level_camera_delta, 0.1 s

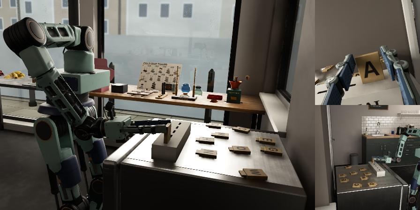R 26 255 819, 95 -15 -28, -28 -1 -96, 54. Base. Camera 1205, 1 22 98, 100 -4 0

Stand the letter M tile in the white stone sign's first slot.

R500495501500500500506 B500500500
